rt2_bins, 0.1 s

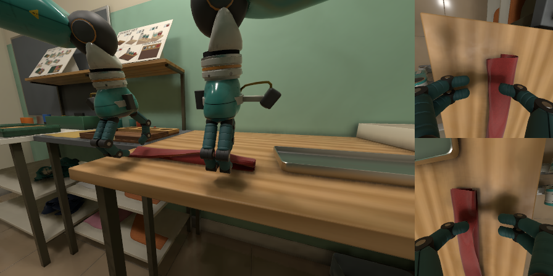R 434 80 30, 26 -1 -97, -97 1 -26, 45, tips 0 -32 131, 12 30 131, -12 30 131. L 436 313 30, 25 0 -97, 97 -1 25, 45, tips 0 32 131, 12 -30 131, -12 -30 131. Base. Camera 176 30 121, 93 31 -18, 32 -95 0

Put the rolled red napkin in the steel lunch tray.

0 127 128 131 127 140 128 164 128 128 127 128 128 128 128 128 128 126 129 132 127 138 128 163 128 127 127 128 128 128 128 128 128 128 128 128
